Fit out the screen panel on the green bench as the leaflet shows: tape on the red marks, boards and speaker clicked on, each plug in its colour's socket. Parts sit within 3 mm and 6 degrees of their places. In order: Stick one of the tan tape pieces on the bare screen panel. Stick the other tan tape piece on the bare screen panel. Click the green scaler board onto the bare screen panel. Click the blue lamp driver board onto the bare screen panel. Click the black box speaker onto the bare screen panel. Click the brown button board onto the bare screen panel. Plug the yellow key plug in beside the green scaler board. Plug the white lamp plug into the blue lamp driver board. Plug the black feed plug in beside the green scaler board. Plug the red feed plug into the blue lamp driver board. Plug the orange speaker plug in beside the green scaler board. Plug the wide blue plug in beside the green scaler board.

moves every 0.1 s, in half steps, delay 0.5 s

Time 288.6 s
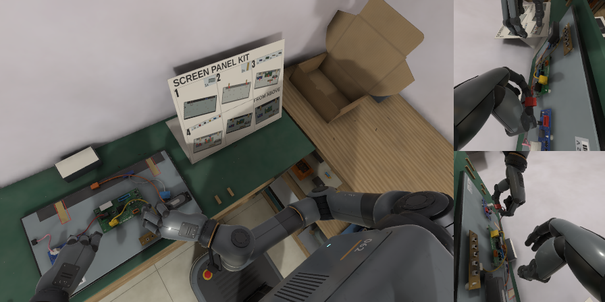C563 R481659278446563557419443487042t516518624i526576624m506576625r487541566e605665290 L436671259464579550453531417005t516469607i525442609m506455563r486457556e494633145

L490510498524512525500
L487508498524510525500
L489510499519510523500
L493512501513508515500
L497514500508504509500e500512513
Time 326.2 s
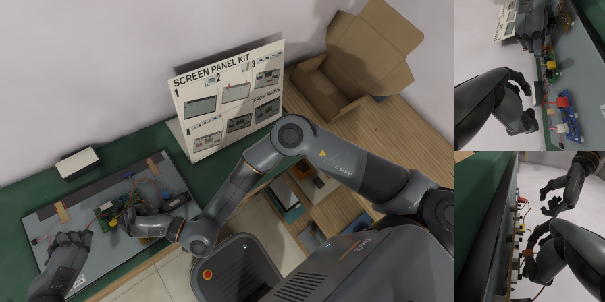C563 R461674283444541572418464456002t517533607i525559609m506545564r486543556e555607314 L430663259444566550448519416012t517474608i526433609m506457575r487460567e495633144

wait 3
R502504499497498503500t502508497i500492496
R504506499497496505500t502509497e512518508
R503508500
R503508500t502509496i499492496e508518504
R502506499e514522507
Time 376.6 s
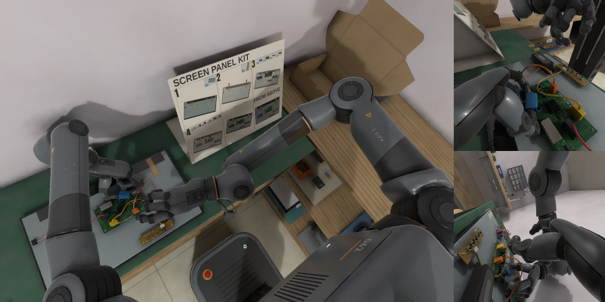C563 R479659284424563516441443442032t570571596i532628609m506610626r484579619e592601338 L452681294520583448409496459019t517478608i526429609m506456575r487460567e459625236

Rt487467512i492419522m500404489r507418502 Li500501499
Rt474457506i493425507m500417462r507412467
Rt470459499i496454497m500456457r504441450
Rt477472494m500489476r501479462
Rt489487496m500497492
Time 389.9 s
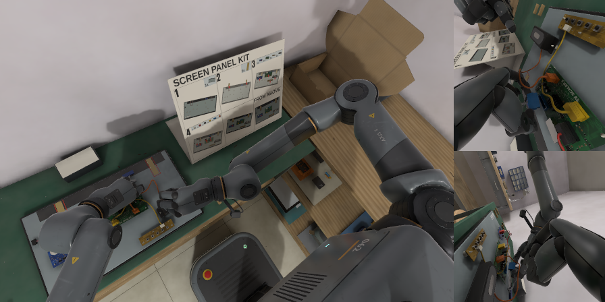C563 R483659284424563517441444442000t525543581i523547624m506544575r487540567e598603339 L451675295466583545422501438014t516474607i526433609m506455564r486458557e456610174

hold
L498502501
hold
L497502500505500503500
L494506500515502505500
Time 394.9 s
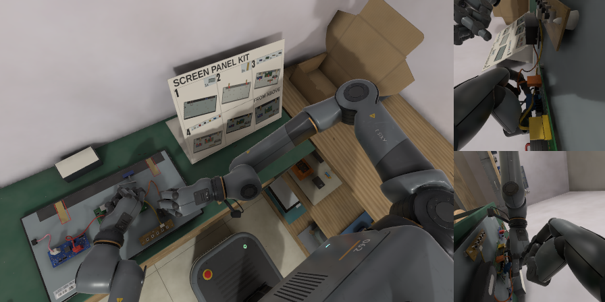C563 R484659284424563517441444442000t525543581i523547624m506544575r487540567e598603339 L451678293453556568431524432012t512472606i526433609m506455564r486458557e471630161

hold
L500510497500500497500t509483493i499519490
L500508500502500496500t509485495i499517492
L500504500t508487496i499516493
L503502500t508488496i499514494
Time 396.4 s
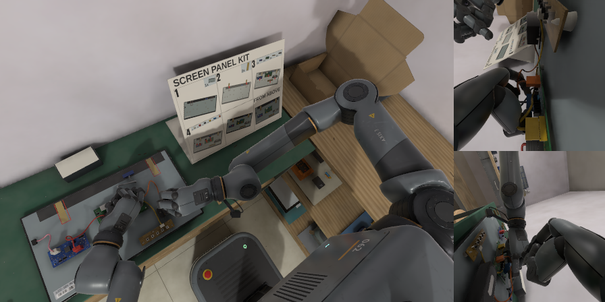C563 R483659284424563517441444442000t525543581i523547624m506544575r487540567e598603339 L451678293454557569432527432012t512473607i526433609m506455564r486458557e471630161

L503480500489500499500t503504500
L503468495489500496500
L502458490488500495500t500500499i500501500
L505460490t499499500
L506466492
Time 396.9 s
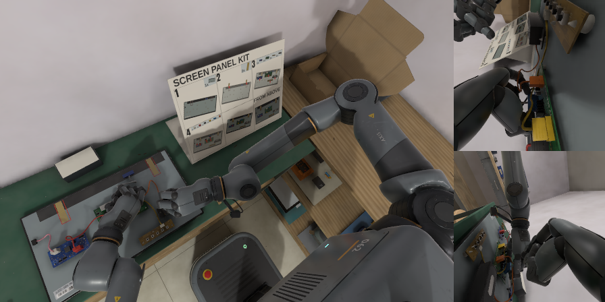C563 R483659284424563517441444442000t525543581i523547624m506544575r487540567e598603339 L451677293455562564432522430021t517479608i526428609m506456571r487459564e470629162

L505482493t499499500
L502494499
hold
hold
R513490497 L500482497499500498500t500503500i500497500
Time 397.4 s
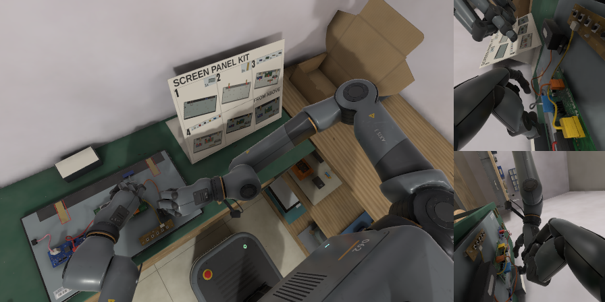C563 R483659284424563517441444442000t525543581i523547624m506544575r487540567e598603339 L453668291456569558433518428023t518481608i526428609m506457575r487459567e466620160

R528480492 L499464490t500508504i501491504
R538470489 L500454469496500498500t500513511i501486512
R544466487 L497454447492500496500t500513514i501487514e505392469
R541466486 L499458443490500495500
R539470488e516488500 L500460445492500496500t500504505i500497504e535456457
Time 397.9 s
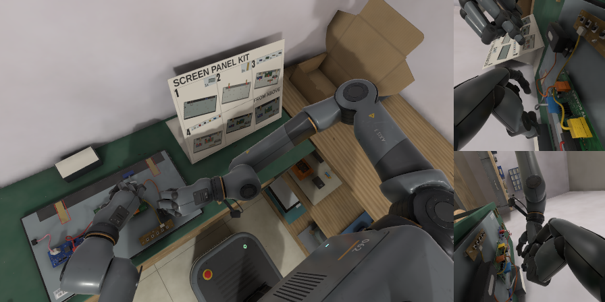C563 R484658284424563517441444442000t525543581i523547624m506544575r487540567e598603340 L453667291456569558433518428022t517480607i526428609m506457575r487459567e466618160

R536470490e527474501 L499462446492500496500e550524444
R539468488e531470500 L496460440492500494500e557538444
R542466485e536470499 L497460437492500494500e553520455
R538470489e531476497 L497468450492500496500t500501500e537492466
R526478494 L498478467493500498500
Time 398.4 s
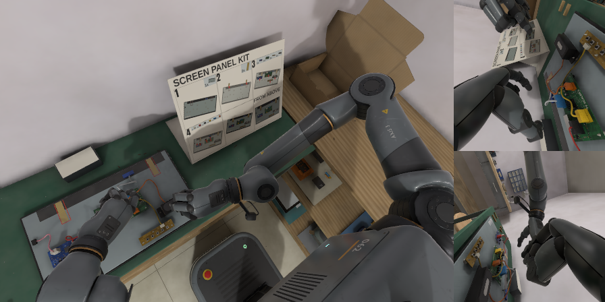C563 R494650281424563517441444442000t525543581i523547624m506544575r487540567e607596341 L453655280459573554433516427046t517496622i527411623m506457575r487459567e470597151

R513490497 L499490483e508468491
hold
R498500501 L497502500499500498500
hold
hold
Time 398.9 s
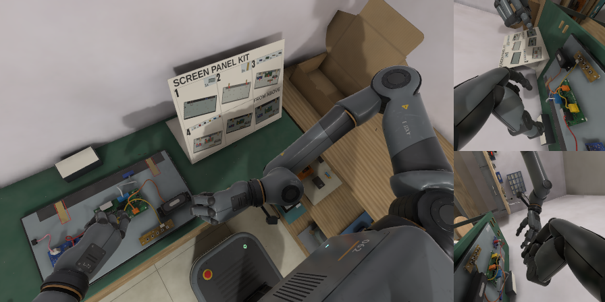C563 R505642278424563517441444442000t525543581i523547624m506544575r487540567e615589340 L453645265462578550434515427046t517496623i527411624m506457575r487459567e482601141

Rt500501504i501507502m500500502
Rt498496521i502524505m500502517r500499509
Rt495475539i504542503m500521539r500508534
Rt494452537i505550499m500545546r498533552
Rt495449521m500555533r496560544
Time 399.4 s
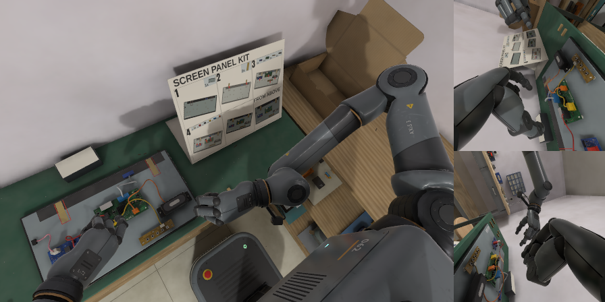C563 R506641278424563517441444442000t525543581i523547624m506544575r487540567e616589340 L453644264463579549434514427047t517497623i527411624m506457575r487459567e482597141

Rt497468506i502523495m500545512r495555522
Rt498485499m500525501r497536503
Rt499494498r498517498
Rm500504499
Rt500498499
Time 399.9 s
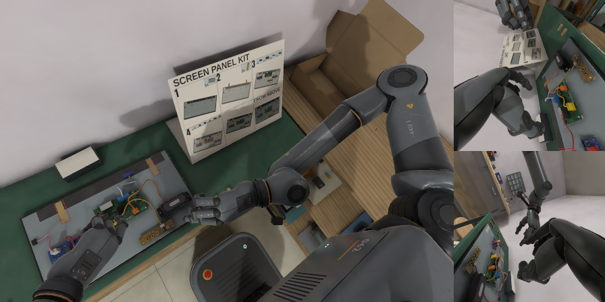C563 R506641278424563517441444442069t519503624i528596626m506582624r486568619e616589340 L453644264463579549434514427047t517497623i527411624m506457575r487459567e482597141

hold
hold
hold
hold
hold
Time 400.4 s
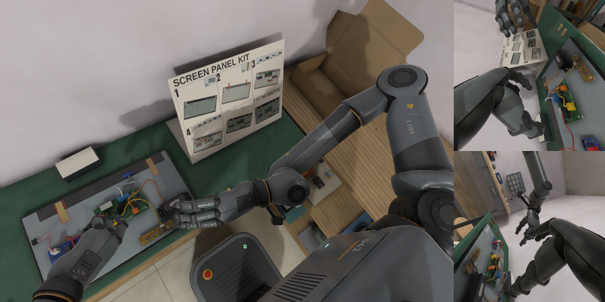C563 R506641278424563517441444442096t517487622i529606624m506607625r482607621e616589340 L453644264463579549434514427047t517497623i527411624m506457575r487459567e482597141

hold
hold
hold
hold
hold
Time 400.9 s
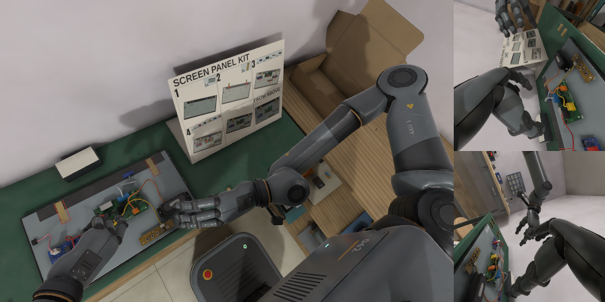C563 R506641278424563517441444442096t517487622i529606624m506607625r482607621e616589340 L453644264463579549434514427047t517497623i527411624m506457575r487459567e482597141

hold
hold
hold
hold
hold
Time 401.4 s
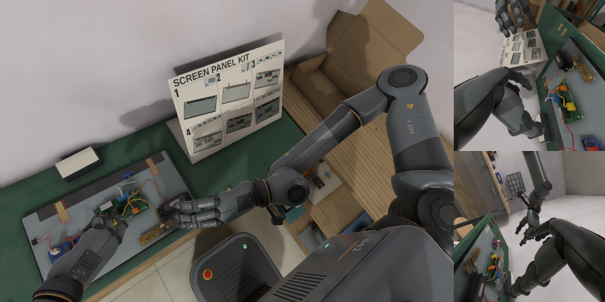C563 R506641278424563517441444442096t517487622i529606624m506607625r482607621e616589340 L453644264463579549434514427047t517497623i527411624m506457575r487459567e482597141

done
